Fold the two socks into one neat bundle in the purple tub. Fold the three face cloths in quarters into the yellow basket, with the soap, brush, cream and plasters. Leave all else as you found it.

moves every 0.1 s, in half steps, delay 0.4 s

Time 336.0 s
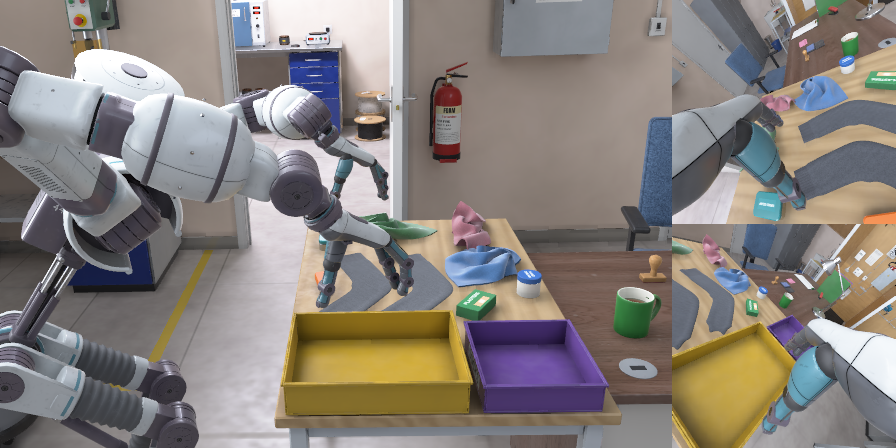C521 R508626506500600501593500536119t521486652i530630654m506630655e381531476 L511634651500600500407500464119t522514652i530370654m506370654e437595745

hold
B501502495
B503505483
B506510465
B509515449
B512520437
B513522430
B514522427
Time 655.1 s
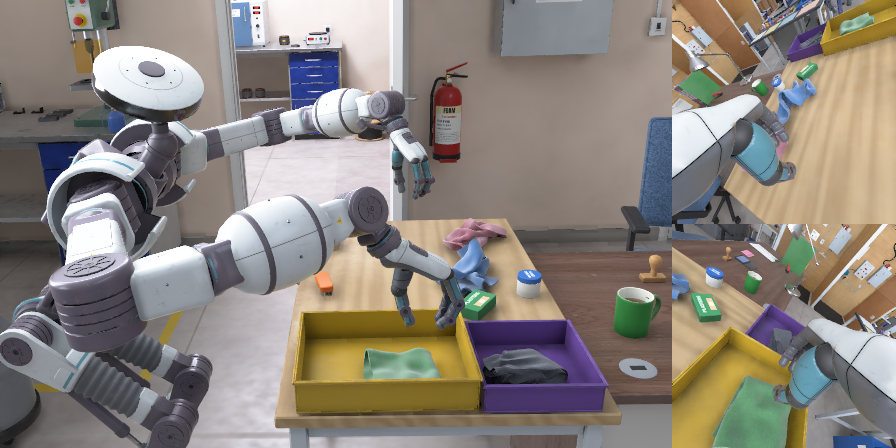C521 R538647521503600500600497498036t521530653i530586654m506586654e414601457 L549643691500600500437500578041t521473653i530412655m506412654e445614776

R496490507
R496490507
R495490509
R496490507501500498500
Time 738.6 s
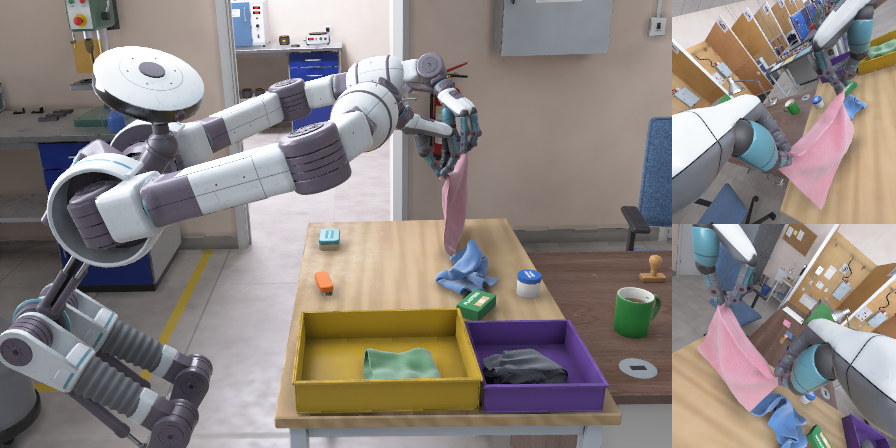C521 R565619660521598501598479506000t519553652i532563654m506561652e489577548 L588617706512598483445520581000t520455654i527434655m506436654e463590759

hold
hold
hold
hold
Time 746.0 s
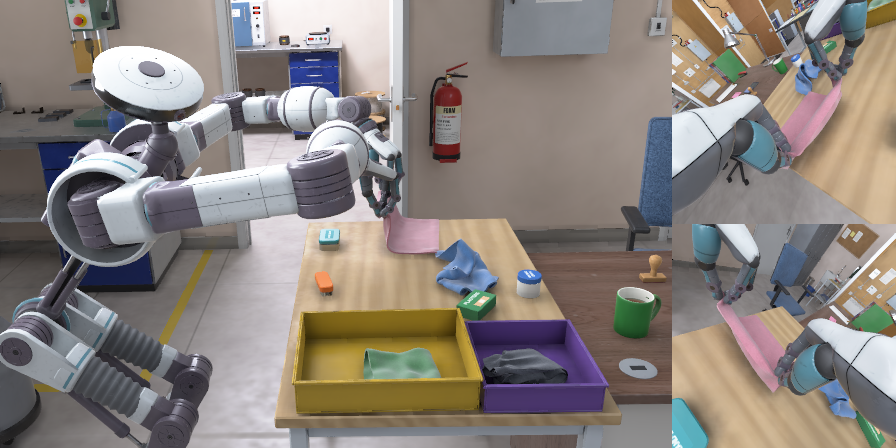C521 R528650673505600502593495537000t519553652i532563654m506561652e492589545 L536650725504600497422505562000t520455654i527435655m506436654e413604792

R541522490 L536520491504498502500e536496487
R540522491500498504500 L536522491503496504500e539494486
R538524492500498504500 L535524493503496504500e538494483
R537524494498498504500 L534522495504498502500
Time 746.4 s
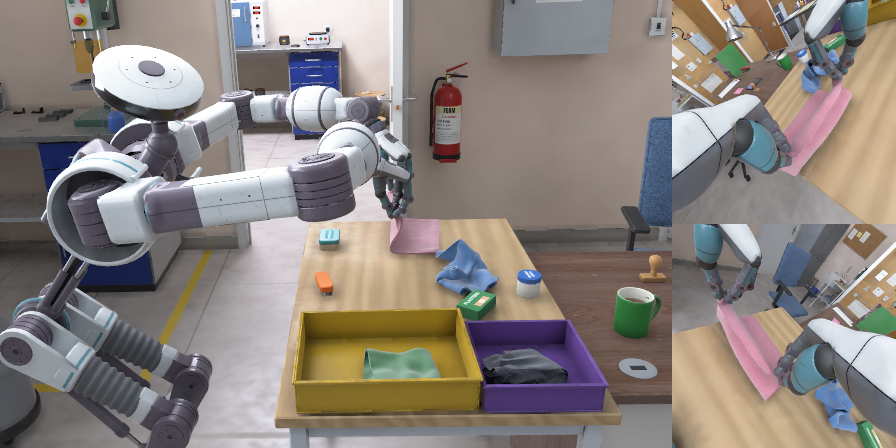C521 R537652672503600501592497539000t519553652i532563654m506561652e492591545 L543652724503600498420503560000t520455654i527435655m506436654e420602789

R534526495498498504500 L533526497504500502500
R536528496498500504500 L534526495503500504500
R536530496498500504500 L533530497503498504500
R533532497498500504500 L533530497503498504500
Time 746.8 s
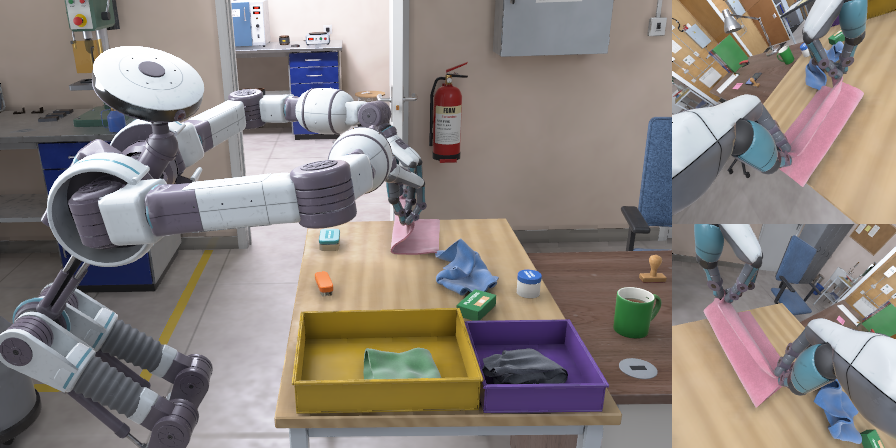C521 R545656670499600500591501541000t519553652i532563654m506561652e493595546 L550657723500600500419500558000t520455654i527435655m506436654e428601786

R529532497498500504500e504514513 L530532498504500505500
R526532498498500504500e504514513 L529532497
R523532498498500504500e503514513 L523532498505500503500e530500486
R519528498498500504500 L519528498e522500487
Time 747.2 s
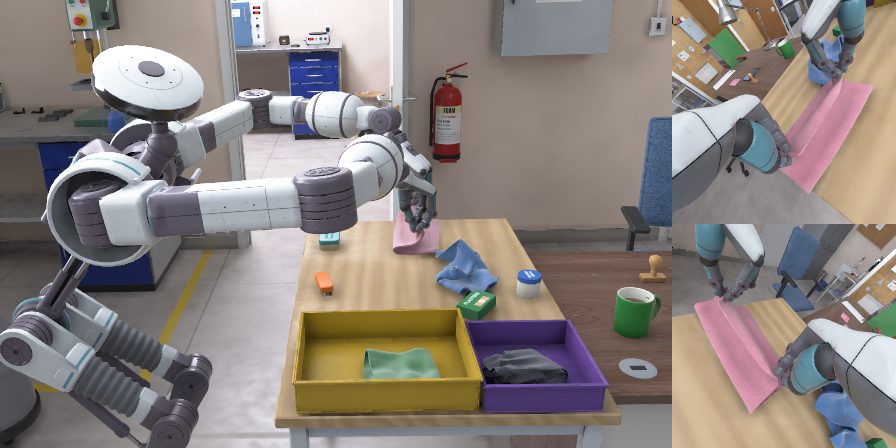C521 R552662669496600499591504541000t519553652i532563654m506561652e494599548 L557662722498600502418497558000t520455654i527435655m506436654e435601782

R514522498498500504500 L513522497503500504500e520500488
R508518497 L509518500e513500491
R505508498 L506508501e507496495
Le500502500
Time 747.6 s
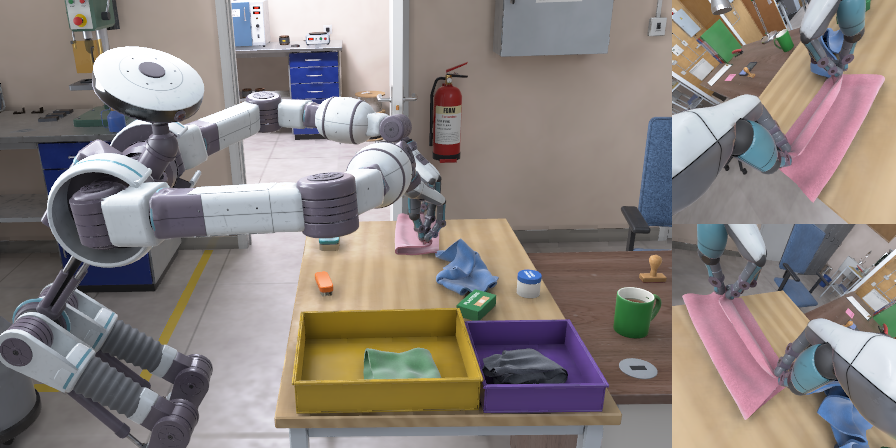C521 R557669669493600497591508541000t519553652i532563654m506561652e495602551 L562669721495600505419493558000t520455654i527435655m506436654e442602779

R500500500 L500500500
hold
hold
R498500499
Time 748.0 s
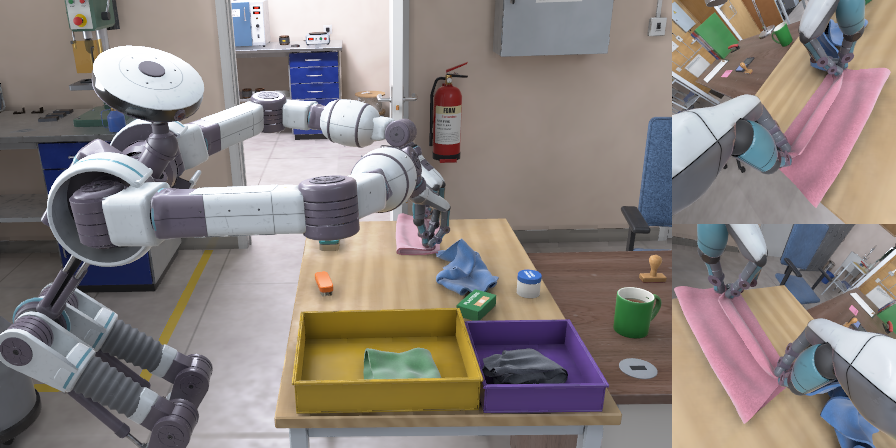C521 R559672668492600497591509541000t519553652i532563654m506561652e495603552 L564672721493600505419492558000t520455654i527435655m506436654e443602777

R492500498 L500502500
R487502498 L501502498
R487502498
R492502498 L501500498
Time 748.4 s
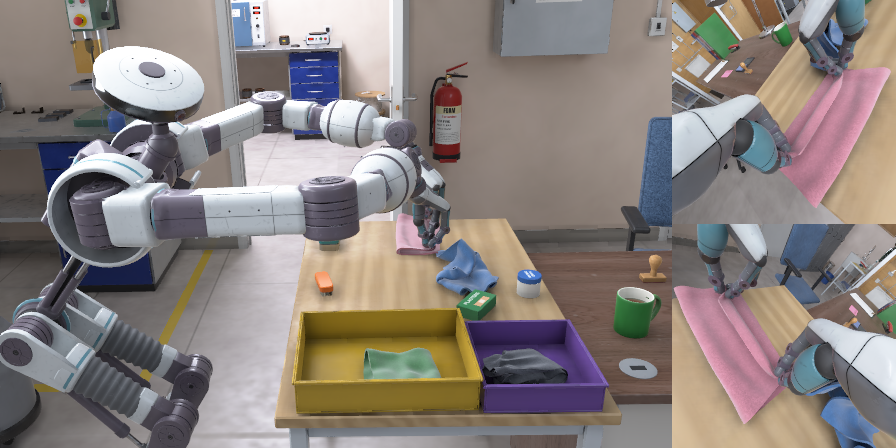C521 R558672668492600497591509541000t519553652i532563654m506561652e495603552 L564672721493600505419492558000t520455654i527435655m506436654e443602777

hold
hold
hold
Rt505519492i497488495m500499499 Lt504473490i502516493m501504497
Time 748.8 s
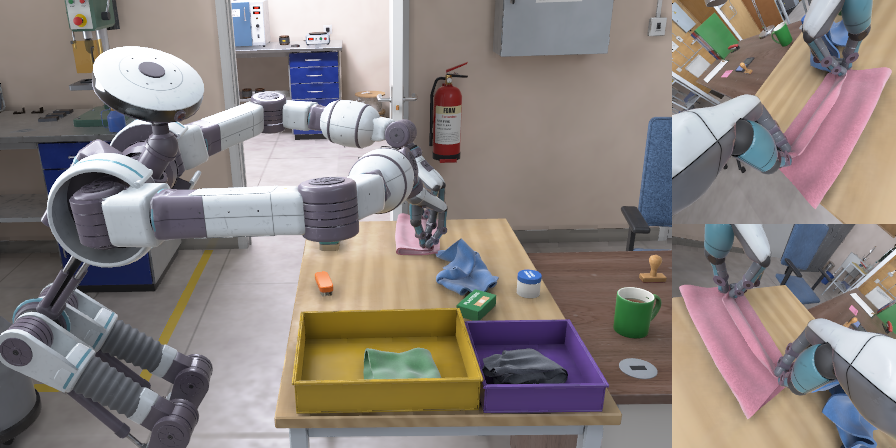C521 R556672668492600497591509541000t519553652i532563654m506561652e495603551 L564672721493600505419492558000t520455654i527435655m506436654e444603777

Rt503500498i498505499m500512502 Lt503492496i502499498m500491500
Rt502482501i499519501m500520503 Lt502512499i503482500m500484500
Rt502474502i499522501m499525503 Lt501519500i502479500m500479501
Rt500475502i499522500m500518501 Lt501523501i501477500m500483501
Ri499517499m500510500 Lt500512500i500489500m500489500
Lt500503500i500497500m500496500
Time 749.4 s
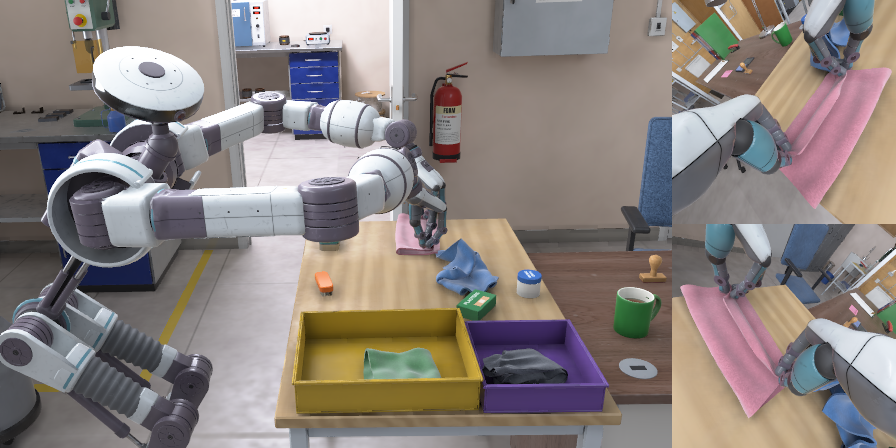C521 R556672668492600497591509541008t521546652i530573654m506575654e495603551 L564672721493600505419492558012t521458652i529426654m506425654e444603777

Ri500501500
Ri500496501
hold
hold
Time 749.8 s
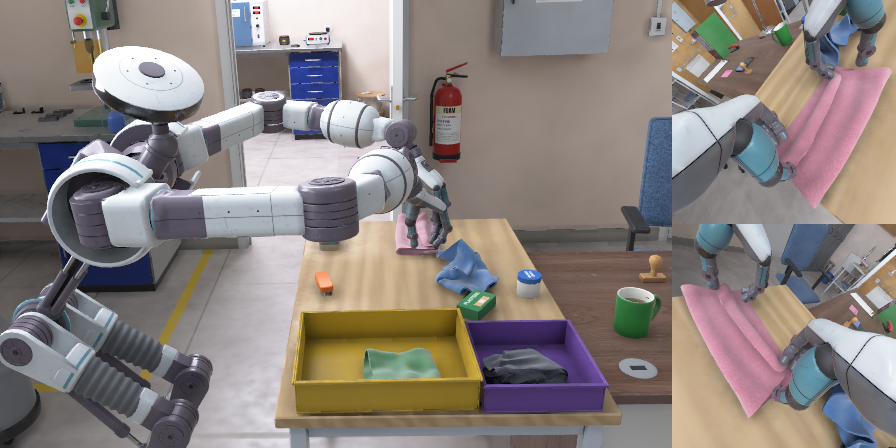C521 R556672668492600497591509541044t521527653i529594654m506589655e495603551 L564672721493600505419492558043t522474653i530410655m506410654e444602777

hold
hold
hold
hold
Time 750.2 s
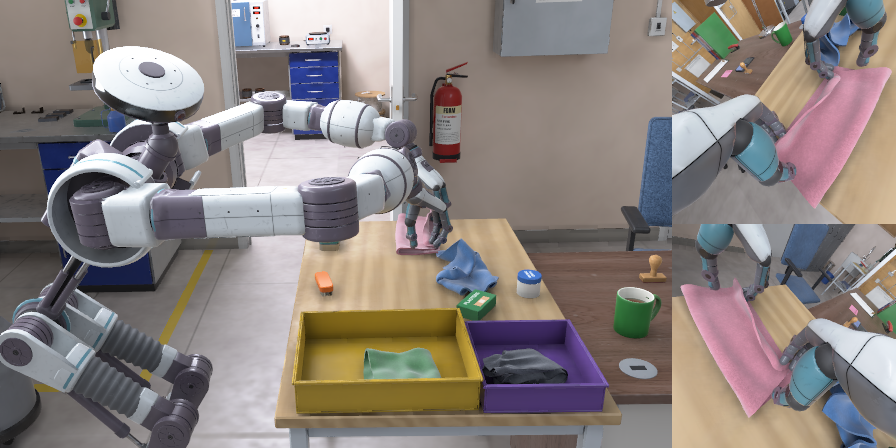C521 R556672668492600497591509541042t521527653i529590655m506589655e495603551 L564672721493600505419492558042t522473653i530411655m506410655e444602777

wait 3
R501498498 L503498499
R503496499 L504496500
R506494501 L506494501
R506494501 L506494501
R507492499 L507494499
R507492499 L507494499
R509486500 L507486499
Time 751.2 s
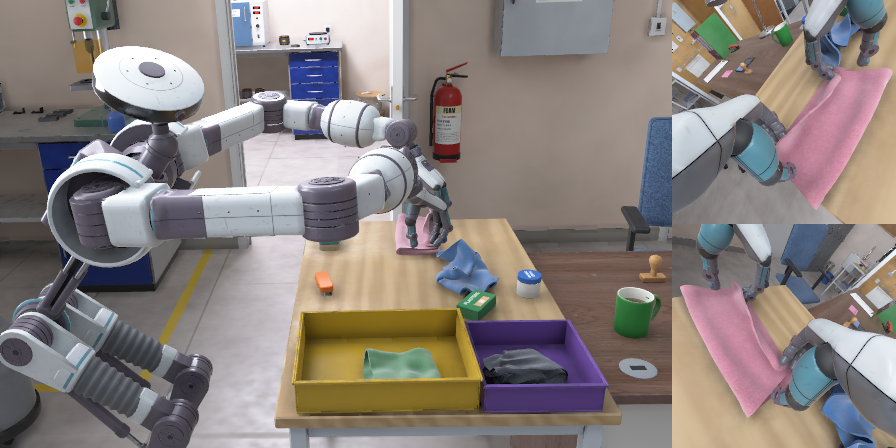C521 R557671668492600497591509541042t521527653i529590655m506589655e495603551 L565671721493600505419492558042t522473653i530411655m506410655e444602777

R509474500 L507474499
R509464500e498476504 L509464500
R509462500 L509462500
R509464500 L511462501
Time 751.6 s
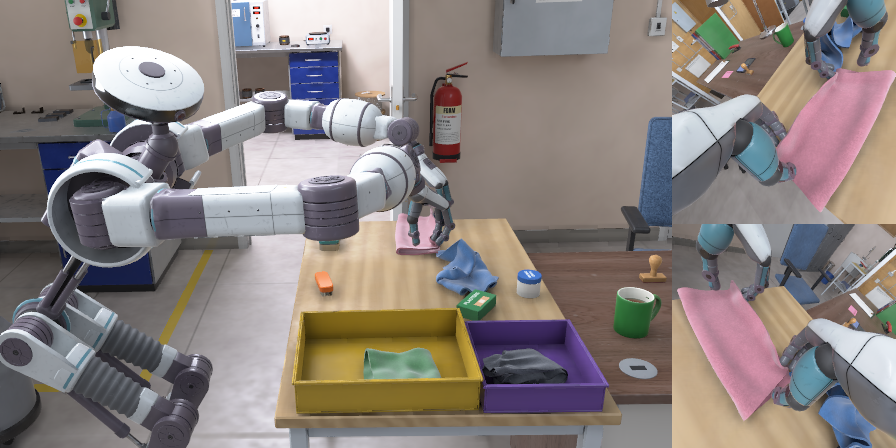C521 R558669668492600497591509541042t521527653i529590655m506589655e495603551 L566669721493600505419492558042t522473653i530411655m506410655e445602776

R510466498 L509466500
R509474500 L507472499
R504486500
hold
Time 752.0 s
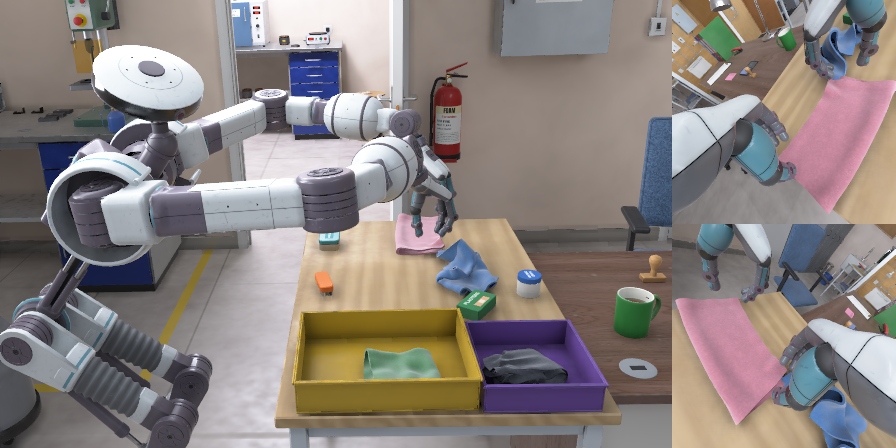C521 R560661668492600497591509541042t521527653i529590655m506589655e494599552 L568661721493600505419492558042t522473653i530411655m506410655e446600775

hold
R498500499 L501500498
R498494490501498498500 L500496491
R496488478501496498500 L497490483499500497500
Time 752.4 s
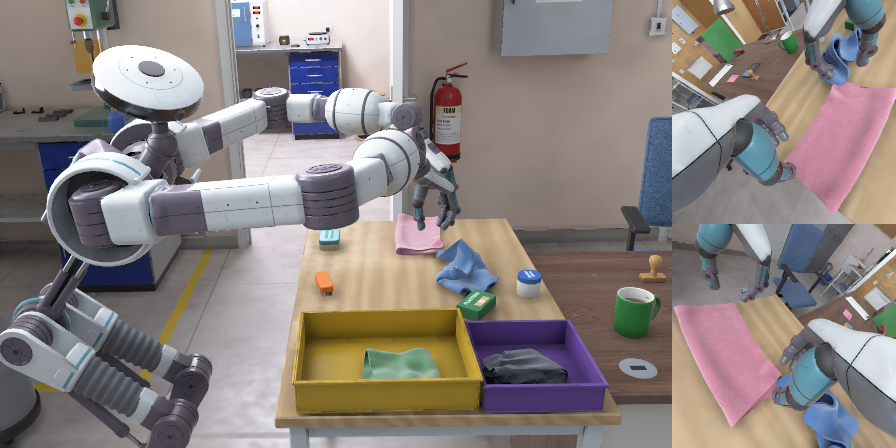C521 R561659668492600497591509541042t521527653i529590655m506589655e494597552 L569659721493600505419492558042t522473653i530411655m506410655e447599775

R494482463502494496500 L494482472497502496500e496488503
R493478452503494495500e488492444 L490476461496502495500
R491476442504492493500e482490430 L491472453494502495500
R493472434504490493500e476486423 L489472447495502493500
R492478431505490494500e474496419 L488476444495502493500
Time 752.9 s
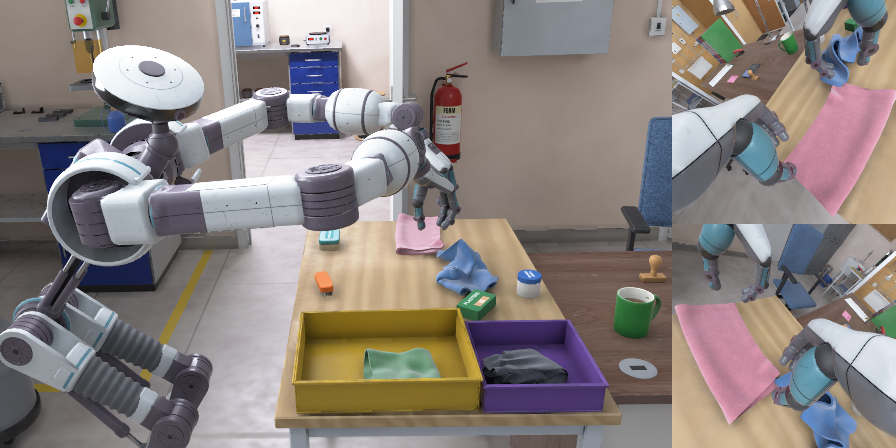C521 R561657665493600497590508543042t521527653i529590655m506589655e493597547 L568658719494600505419493558042t522473653i530411655m506410655e447598775

R494478432505490494500 L487480442495502493500
R495484430504490493500 L487484442495502493500
R495490430504490493500 L488490440494502495500
R497496431503488495500e468508430 L488496440496504495500
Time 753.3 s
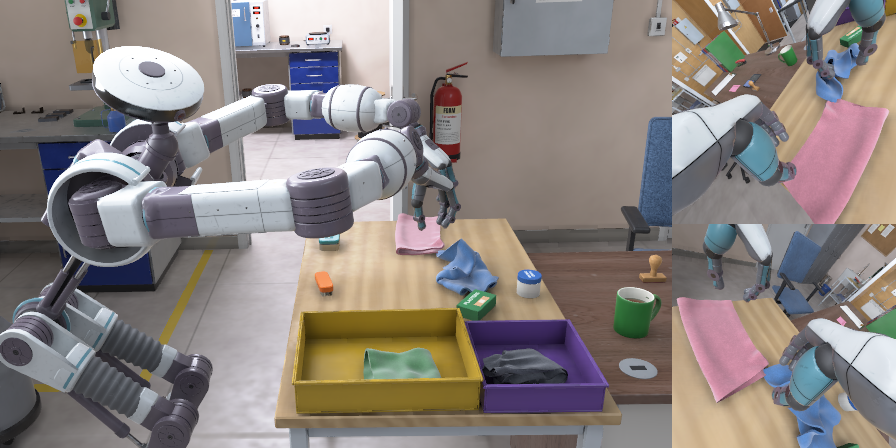C521 R559652653499600499587502549042t521527653i529590655m506589655e489595532 L566652709499600501420498559042t522473653i530411655m506410655e446595775

R498498429501488498500e469508437 L487500437496504498500
R500500430499486502500e469510442 L488500436498506499500
R501500428501486503500e469506446 L488498436
R501502428501486503500 L487502433500506500500
